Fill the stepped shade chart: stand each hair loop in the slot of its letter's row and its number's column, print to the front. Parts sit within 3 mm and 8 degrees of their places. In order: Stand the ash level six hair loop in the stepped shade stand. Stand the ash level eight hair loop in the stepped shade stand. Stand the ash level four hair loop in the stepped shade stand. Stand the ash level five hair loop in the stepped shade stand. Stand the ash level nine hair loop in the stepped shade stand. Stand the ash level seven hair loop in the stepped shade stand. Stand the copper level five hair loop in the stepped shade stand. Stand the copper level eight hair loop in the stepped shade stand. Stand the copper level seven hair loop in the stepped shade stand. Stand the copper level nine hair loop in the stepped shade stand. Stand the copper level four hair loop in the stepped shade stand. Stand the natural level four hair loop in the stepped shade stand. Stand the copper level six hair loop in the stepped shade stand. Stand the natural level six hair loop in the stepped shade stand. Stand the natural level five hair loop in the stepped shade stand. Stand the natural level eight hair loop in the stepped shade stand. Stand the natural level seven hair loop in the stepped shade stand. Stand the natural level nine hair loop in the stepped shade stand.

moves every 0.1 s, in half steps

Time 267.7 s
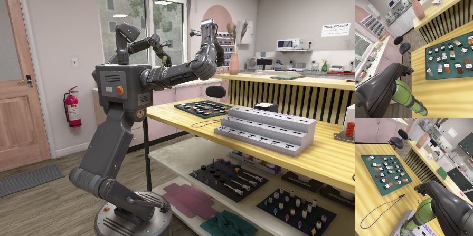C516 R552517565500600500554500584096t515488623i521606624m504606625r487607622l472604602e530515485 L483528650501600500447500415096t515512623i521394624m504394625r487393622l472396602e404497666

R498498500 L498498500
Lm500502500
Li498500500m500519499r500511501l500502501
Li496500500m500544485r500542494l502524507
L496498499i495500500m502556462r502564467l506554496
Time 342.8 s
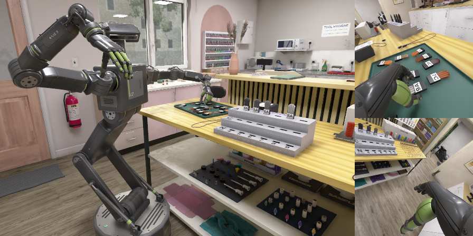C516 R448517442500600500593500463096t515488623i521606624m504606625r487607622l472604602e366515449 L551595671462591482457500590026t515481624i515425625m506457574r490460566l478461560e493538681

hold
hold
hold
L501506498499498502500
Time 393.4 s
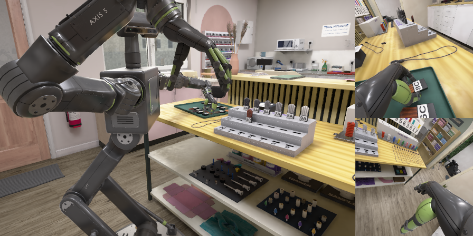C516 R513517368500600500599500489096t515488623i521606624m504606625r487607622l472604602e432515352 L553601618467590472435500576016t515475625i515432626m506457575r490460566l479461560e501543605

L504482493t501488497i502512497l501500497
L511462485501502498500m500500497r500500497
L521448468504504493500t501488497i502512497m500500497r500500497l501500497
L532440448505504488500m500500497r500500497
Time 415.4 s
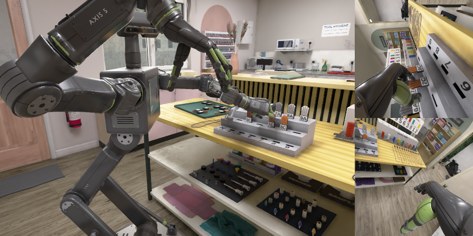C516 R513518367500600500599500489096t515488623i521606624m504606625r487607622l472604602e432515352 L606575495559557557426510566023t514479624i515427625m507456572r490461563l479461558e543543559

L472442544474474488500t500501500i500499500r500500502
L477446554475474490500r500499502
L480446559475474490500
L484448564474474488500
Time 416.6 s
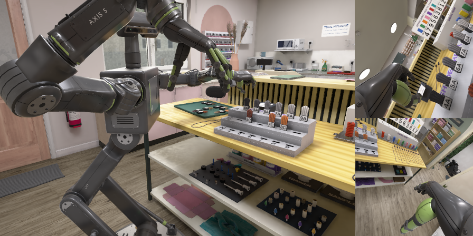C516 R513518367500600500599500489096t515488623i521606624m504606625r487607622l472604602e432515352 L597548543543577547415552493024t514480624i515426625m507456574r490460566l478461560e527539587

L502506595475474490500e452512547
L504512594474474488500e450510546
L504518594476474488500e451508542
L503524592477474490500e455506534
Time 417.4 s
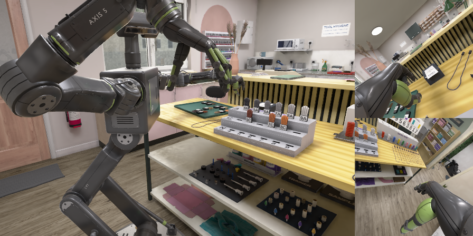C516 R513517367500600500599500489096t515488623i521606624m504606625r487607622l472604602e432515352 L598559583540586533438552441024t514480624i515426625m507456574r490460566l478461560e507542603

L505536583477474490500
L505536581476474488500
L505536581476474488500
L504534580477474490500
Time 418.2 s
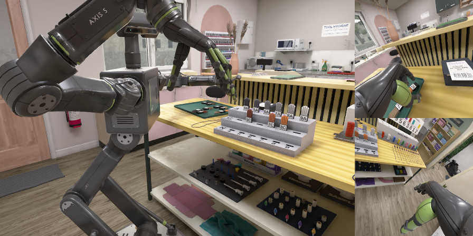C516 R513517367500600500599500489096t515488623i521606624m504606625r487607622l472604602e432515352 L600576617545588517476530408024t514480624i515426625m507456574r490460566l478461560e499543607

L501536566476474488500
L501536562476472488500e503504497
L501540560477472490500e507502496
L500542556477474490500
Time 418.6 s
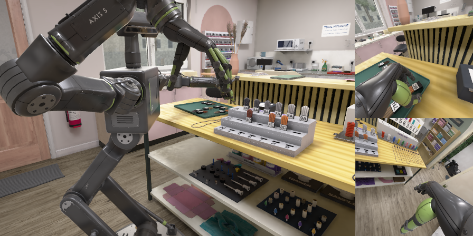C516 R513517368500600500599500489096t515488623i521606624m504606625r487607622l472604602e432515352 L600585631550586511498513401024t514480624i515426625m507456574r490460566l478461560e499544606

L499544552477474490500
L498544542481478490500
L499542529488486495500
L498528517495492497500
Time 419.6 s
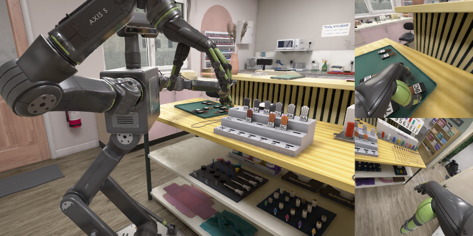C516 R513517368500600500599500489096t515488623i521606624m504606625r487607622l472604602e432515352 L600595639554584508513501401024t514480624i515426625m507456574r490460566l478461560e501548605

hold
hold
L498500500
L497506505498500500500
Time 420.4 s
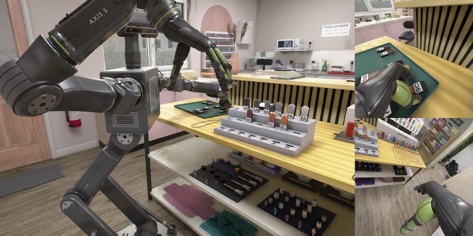C516 R513517368500600500599500489096t515488623i521606624m504606625r487607622l472604602e432515352 L600599640554584507513500401024t514480624i515426625m507456574r490460566l478461560e502549604

L500510500t501496500i500505500
Li500509500
L500502498i500504500
Lt500497500i500505500
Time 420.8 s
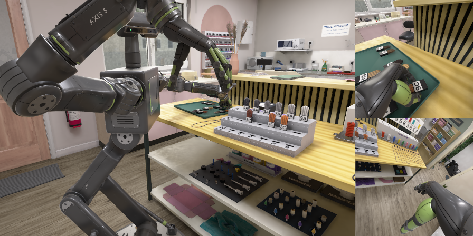C516 R513517368500600500599500489096t515488623i521606624m504606625r487607622l472604602e432515352 L600601640554584507513500401018t515477624i515432625m507456574r490460566l478461560e502550604

Li500501500
Lt500502500i500501500
Lt500498500i500504499l501500499
Lt500493499i501509498m500500497r500500497l501500497
Lt501489498i502511497
L500496498m500500497r500500497
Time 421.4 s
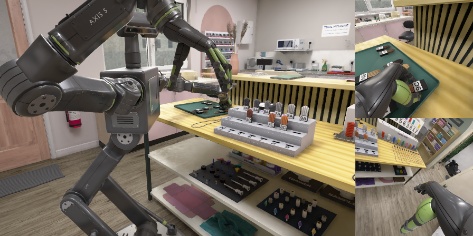C516 R513517368500600500599500489096t515488623i521606624m504606625r487607622l472604602e432515352 L600601640554584507513500401016t515476624i516434625m507456571r490460563l479461557e502550604

L501480496502504500500i501509498m500500497r500500497l501500497
L501458487505508503500t500494499i500505499m500500497r500500497
L502444468512516507500t500495499i500504499m500500497
L506440451521524509500m500500497r500499498l500499499
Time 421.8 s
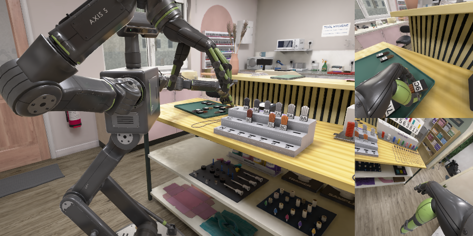C516 R513517368500600500599500489096t515488623i521606624m504606625r487607622l472604602e432515352 L601592635551585508504507400016t515476624i515433625m507456568r491460560l479461554e501547605

L508444436523528510500
L511450429523530510500
L512454425523530510500
L511456421523528510500r499499500
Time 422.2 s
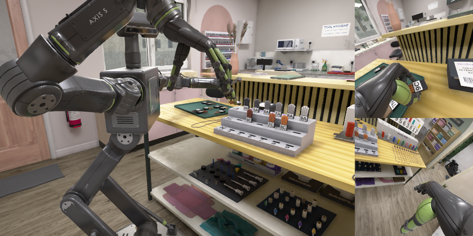C516 R513517368500600500599500489096t515488623i521606624m504606625r487607622l472604602e432515352 L603582620546588513481524405016t515476624i515433625m507456566r491459559l479460554e500545606

L510456417523528509500e515494494
L511456415523528509500e515492494
L510454413523528510500m500500501e522494490
L512454410523528510500
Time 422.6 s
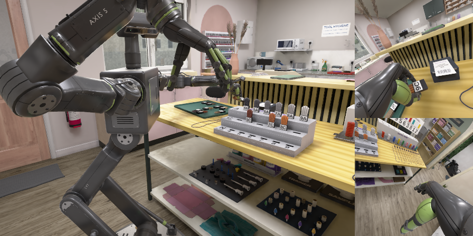C516 R513517367500600500599500489096t515488623i521606624m504606625r487607622l472604602e432515352 L605572601543588519459538417016t515476624i515433625m507456567r490459560l479460554e504544604

L511454408525528508500
L511454406525528508500
L511454406525528510500
L510454404525528510500
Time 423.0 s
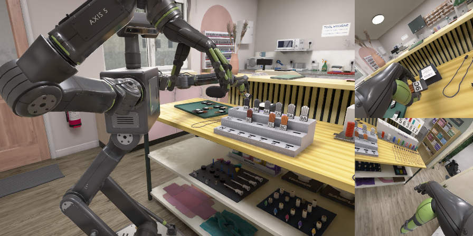C516 R513517367500600500599500489096t515488623i521606624m504606625r487607622l472604602e432515352 L608562580542587527440549436016t515476624i515433625m507456567r490459560l479460554e512544599

L512454402525526510500e549490465
L513454399525526508500e552482460
L515456399525528508500
L515460397525528510500
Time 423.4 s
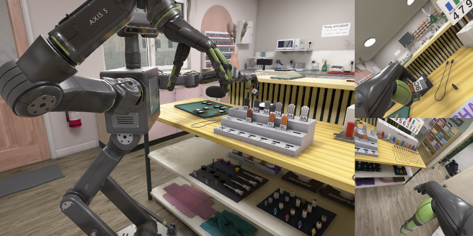C516 R513517367500600500599500489096t515488623i521606624m504606625r487607622l472604602e432515352 L612552558542584535426554461016t515476624i515433625m507456567r490459560l479460554e523541591

L514464395525526510500
L516468395525526508500e549478442
L517474397525526508500e546474439
L519478396525526510500
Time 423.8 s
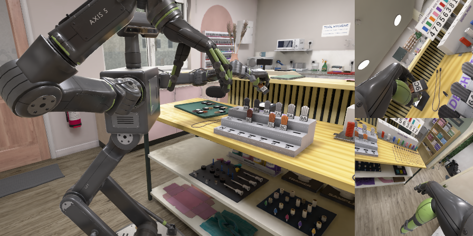C516 R513517367500600500599500489096t515488623i521606624m504606625r487607622l472604602e432515352 L615546538543580542417554484016t515476624i515433625m507456567r490459560l479460554e534537578

L521484396525526510500
L521488396525528508500
L521496397525528508500e529480428
L522504401525526510500
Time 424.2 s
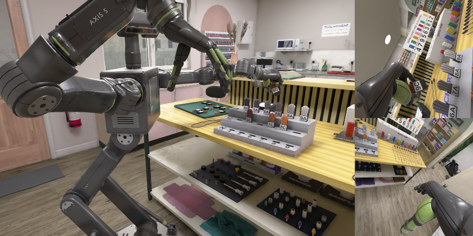C516 R513518367500600500599500489096t515488623i521606624m504606625r487607622l472604602e432515352 L621544514546574549413547511016t515476624i515433625m507456567r490459560l479460554e543533562

L523510405525526510500t501493499i501506499m500500499r500499499l500500499
L524516407525526508500t501492499i501508499m500500498r500499498l500499499
L523520412525526508500t501491498i501509498m500500497l500499498
L521524414525526510500t501490498i501510498r500499498e510492425
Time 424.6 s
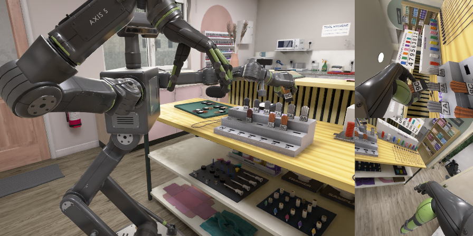C516 R513518367500600500599500489096t515488623i521606624m504606625r487607622l472604602e432515352 L627547493550568554414535536016t515475624i515433625m507456565r490458558l478459553e547532545

L518532419527526509500t501489498i501511497m500499498r500499498l500499498e506494426
L516540426527526509500
L510556442525526510500
L504566458525524510500
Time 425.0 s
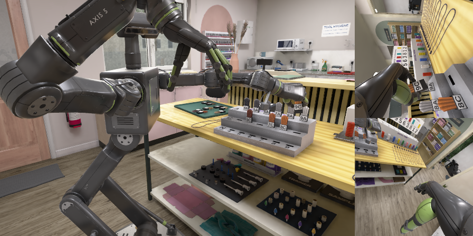C516 R513518367500600500599500489096t515488623i521606624m504606625r487607622l472604602e432515352 L631559475556560557422516560016t515475624i515434625m507455563r490457556l478458551e548532531

L498576478525524510500
L498578492523524510500t500493498i501507498m500500499
L500566502517518508500t500494499i501506499
L503548505510510506500t500496499i501504499m500501501r500500501l501501501e499514496
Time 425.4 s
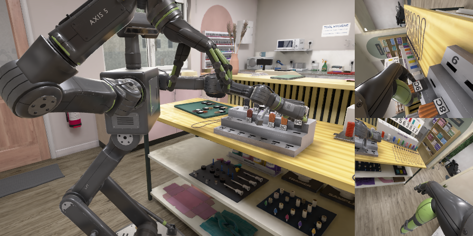C516 R513518367500600500599500489096t515488623i521606624m504606625r487607622l472604602e432515352 L632574473561555558431500573016t515475624i515433625m507455563r490457556l478458551e547539529

L501524506m500501503r500501502l501501502
L499506502
Lm500500502r500501502
hold
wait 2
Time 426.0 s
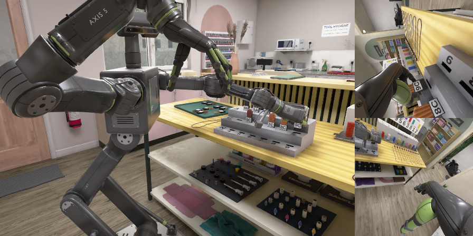C516 R513518367500600500599500489096t515488623i521606624m504606625r487607622l472604602e432515352 L632577473561555557432499573016t515476624i515433625m507456566r490458559l479459553e547540529

L497496505
hold
hold
hold
L499500504502500500500
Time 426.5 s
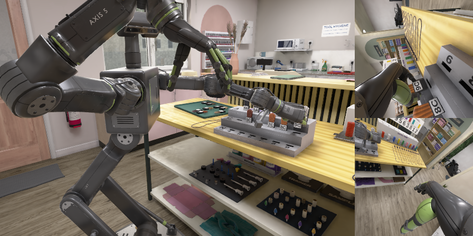C516 R513518367500600500599500489096t515488623i521606624m504606625r487607622l472604602e432515352 L632576474561555557432499573016t515476624i515433625m507456566r490458559l479459553e547540529

L497504505501500498500
L495508503501500498500
L497510503501500498500
L499510502
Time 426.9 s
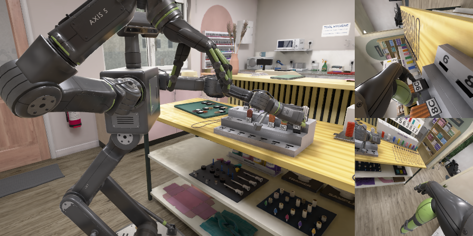C516 R513518367500600500599500489096t515488623i521606624m504606625r487607622l472604602e432515352 L632578474562553558432499573016t515476624i515433625m507456566r490458559l479459553e547541529

L499510502
L497508503
L497508503
L499508502
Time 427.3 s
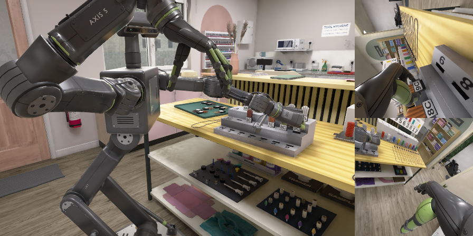C516 R513518367500600500599500489096t515488623i521606624m504606625r487607622l472604602e432515352 L632581474562553558432499573016t515475624i515433625m507456566r490458559l479459553e547542529

L499510502
L499506502
hold
hold
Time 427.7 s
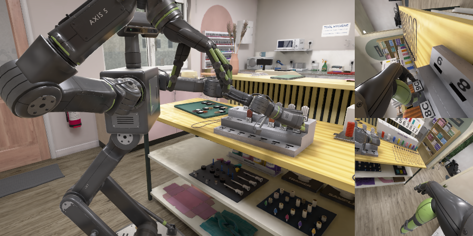C516 R513518367500600500599500489096t515488623i521606624m504606625r487607622l472604602e432515352 L632582474562553558432499573016t515475624i515433625m507456566r490458559l479459553e547543529

Lm500500501l500500501
Lt500498500i500502500
Lt500501500i500499500m500500499l500500499
Lt500503500i500498500m500500499l500500499
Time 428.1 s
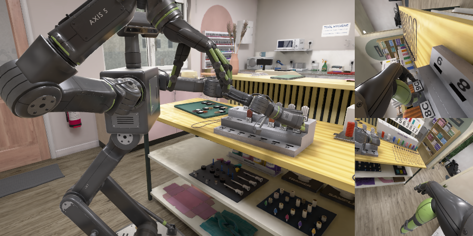C516 R513518367500600500599500489096t515488623i521606624m504606625r487607622l472604602e432515352 L632582474562553558432499573017t515476624i515432626m507456566r490458559l478459554e547543529

Lt500504500i500496500
hold
Li500496500m500500502r500500502l500500502
Lm500501505r500502503
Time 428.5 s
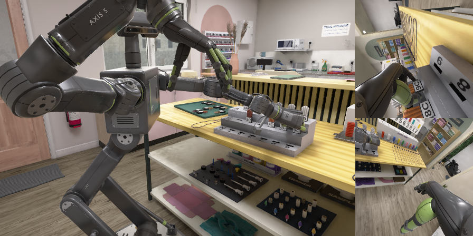C516 R513518367500600500599500489096t515488623i521606624m504606625r487607622l472604602e432515352 L632582474562553558432499573023t515480624i515428625m507456566r490459560l478459554e547543529

Lm499500506r500502503l501502503
L489490499m499500506r500502503l501502503
L476478494497498497500r500500502l501501504
L459462500490492492500r500500502
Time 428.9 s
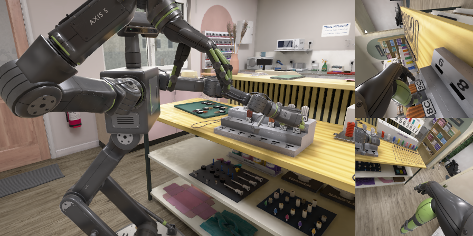C516 R513518367500600500599500489096t515488623i521606624m504606625r487607622l472604602e432515352 L628579473562553558431502572024t515480624i515426625m506456573r490461564l479461558e547542530

L446448516482486486500m500500501r500500502l500500502
L443438533477482483500m500500501r500500502l500500501e501482551
L443436550477480481500t500501500i500499500r500499501
L447442565475478482500r500499501
